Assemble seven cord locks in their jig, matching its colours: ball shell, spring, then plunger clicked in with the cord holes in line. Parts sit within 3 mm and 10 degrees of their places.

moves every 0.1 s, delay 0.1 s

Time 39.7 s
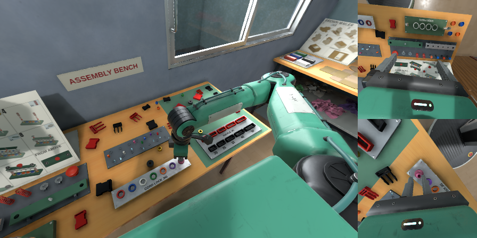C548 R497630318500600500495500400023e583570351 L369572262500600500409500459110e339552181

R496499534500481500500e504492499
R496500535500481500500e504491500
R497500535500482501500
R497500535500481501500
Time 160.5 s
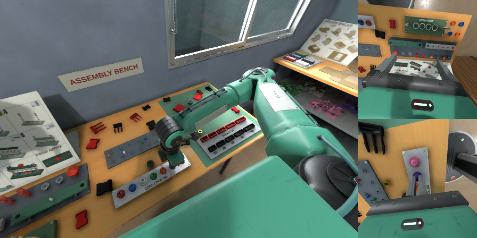C548 R487635310500600500551500414007e568569356 L369573262500600500409500459110e339552181

R502497500
R502495500
hold
R501497499
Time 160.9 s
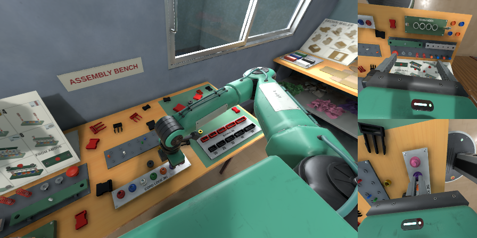C548 R488633310500600500551500414007e568569355 L369573262500600500409500459110e339552181

hold
hold
hold
R501502499
R501503499
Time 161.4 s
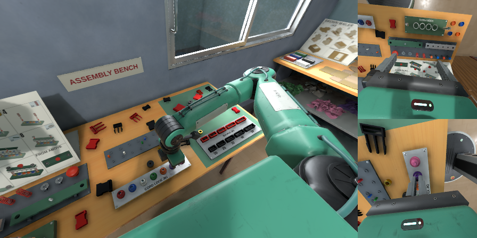C548 R488633310500600500551500414007e568568355 L369573262500600500409500459110e339552181

hold
R501500500500500500510
R501500500500500500508
hold
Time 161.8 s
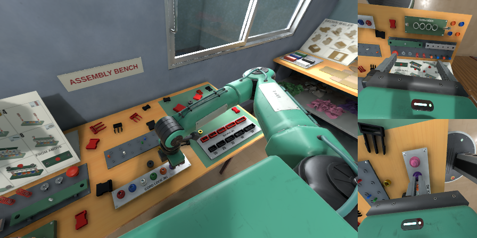C548 R488634310500600500551500414015e568569355 L369573262500600500409500459110e339552181

hold
R501499499
R501495499
R501491500
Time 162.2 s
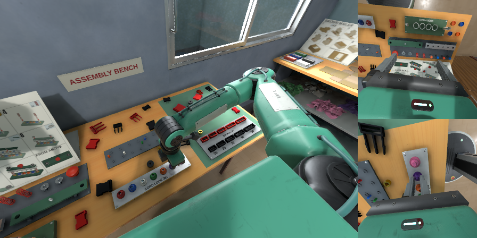C548 R488634310500600500551500414015e568569355 L369573262500600500409500459110e339552181

R501493500
hold
hold
R501500499500500500485
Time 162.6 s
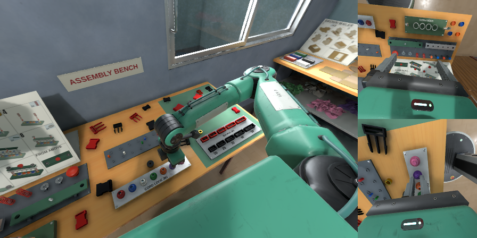C548 R488632310500600500551500414015e568568355 L369573262500600500409500459110e339552181

hold
hold
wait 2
R501500500
R501502500
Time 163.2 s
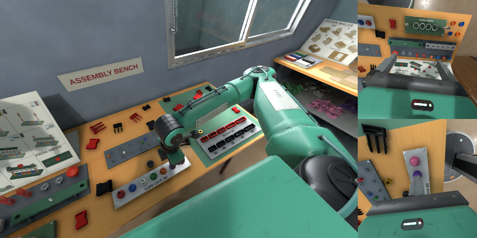C548 R488632309500600500551500414000e568568355 L369573262500600500409500459110e339552181

R501504500e501499501
R501506500
R501507499
R502510499
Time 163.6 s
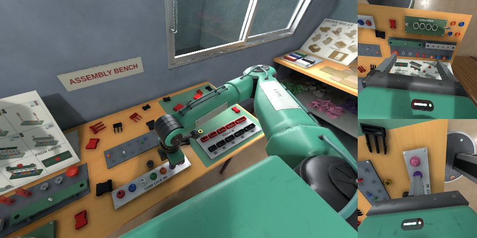C548 R488632310500600500551500414000e568567356 L369572262500600500409500459110e339552181

R502513500
R502516500
R502517499
R502518499
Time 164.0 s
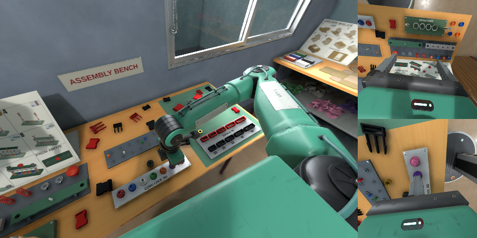C548 R487633310500600501551501414000e568567356 L369573262500600501409500459110e339552182

hold
R502517499
R502515499
R502511499
R502505499
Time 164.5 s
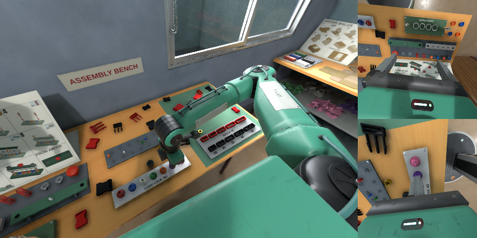C548 R487632310500600501551501414000e567567356 L369573262500600500409500459110e339552182

R502499500
R502497499
R501496499
R501496499
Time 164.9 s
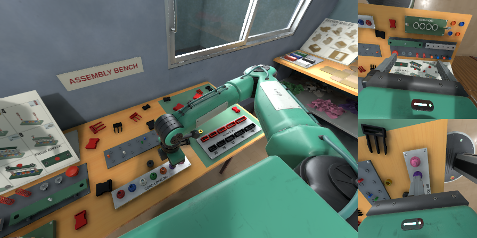C548 R488631309500600500551500414000e568567355 L369572262500600500409500459110e339552181

R501498499500500501517
hold
hold
hold
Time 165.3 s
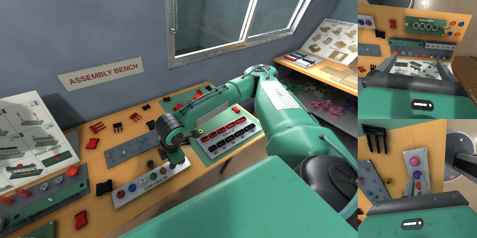C548 R488631309500600500551500414017e568567355 L369572262500600500409500459110e339552181

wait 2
R501497500
R500495500
R496495500
R489497501
R474498504
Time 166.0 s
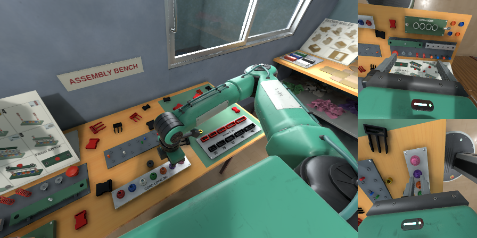C548 R487630310500600500551500414017e567566356 L369572262500600500409500459110e339552181

R459499506
R451500507
R450500507501500500500e453498501
R450500507
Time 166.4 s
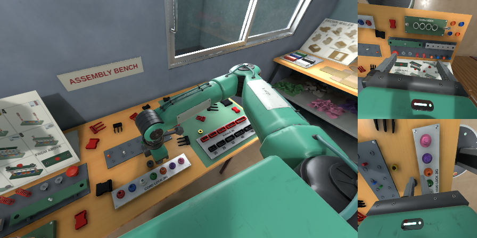C548 R471629312500600500551500414017e552567357 L369572262500600500409500459110e339552181

R450499506
R449500507
R449500507
R449500507
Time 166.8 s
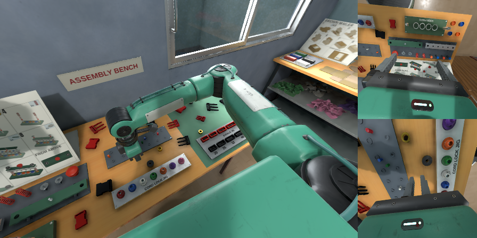C548 R449629315500600500551500414017e532566355 L369572262500600500409500459110e339552181

R451499507
R453501507e460500486
R457503507e465500486
R469505505
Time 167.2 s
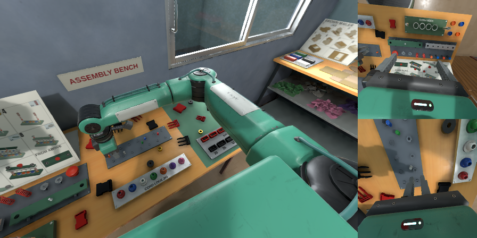C548 R427629318501600500551500414017e514567350 L369572262500600500409500459110e340552181

R481507503
R492507502
R498506500
hold
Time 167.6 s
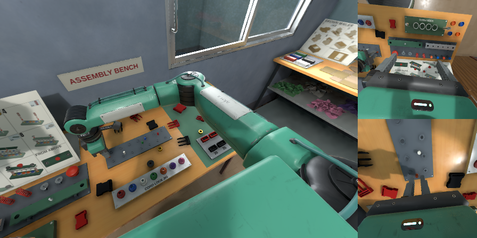C548 R417632320500600500551500414017e506568347 L369572262500600500409500459110e340552181

R501501500
hold
hold
hold
R502501500
